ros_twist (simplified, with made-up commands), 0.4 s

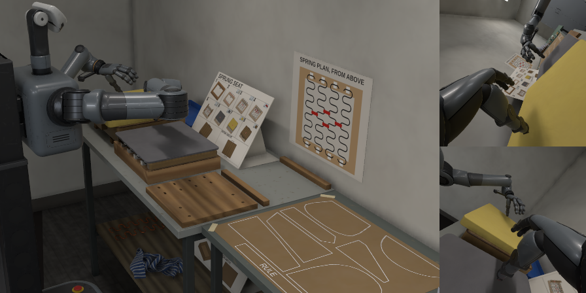R 507 105 162, 7 44 -89, 14 88 45, 89, tips 17 -6 124, 28 100 125, 6 100 125, -13 40 66. L 533 391 175, 51 -46 -73, -17 77 -61, 90, tips 17 6 123, 28 -100 125, 6 -100 125, -17 -100 121. Base. Camera -582 -1996 960, 52 77 -38, 83 -56 1

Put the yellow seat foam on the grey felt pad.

right_twist: {linear: {x: 0.016, y: 0.210, z: -0.001}, angular: {x: -0.02, y: 0.00, z: -0.02}}
right_gripper: {position: 0.089}
right_thumb: {thumb_x: 0.000, thumb_y: 0.000, thumb_z: 0.000}
right_index: {index_x: 0.000, index_y: 0.000, index_z: 0.000}
right_middle: {middle_x: 0.000, middle_y: 0.000, middle_z: 0.000}
right_ring: {ring_x: 0.000, ring_y: 0.000, ring_z: 0.000}
left_twist: {linear: {x: 0.009, y: 0.205, z: 0.004}, angular: {x: -0.07, y: -0.03, z: -0.02}}
left_gripper: {position: 0.090}
left_thumb: {thumb_x: 0.000, thumb_y: 0.000, thumb_z: 0.000}
left_index: {index_x: 0.000, index_y: 0.000, index_z: 0.000}
left_middle: {middle_x: 0.000, middle_y: 0.000, middle_z: 0.000}
left_ring: {ring_x: 0.000, ring_y: 0.000, ring_z: 0.000}
cmd_vel: {linear: {x: 0.000, y: 0.000}, angular: {z: 0.000}}
